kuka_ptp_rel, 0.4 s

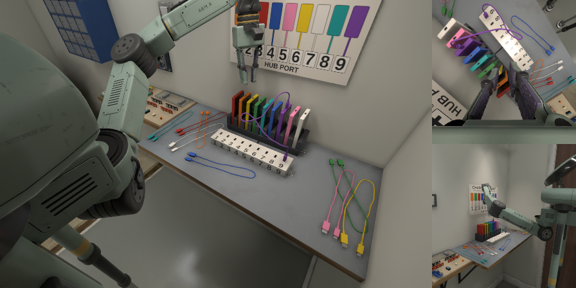R joints -43 113 71 76 -121 -111 -95, 732 -26 262, -11 -15 -98, -77 64 -2, 21. Torso joints 585. Base. Camera 168 -330 534, 58 47 -66, 60 -80 -4

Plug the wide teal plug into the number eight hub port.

PTP_REL {A1 -11.72, A2 -2.88, A3 -6.81, A4 16.73, A5 8.91, A6 1.25, A7 33.32}
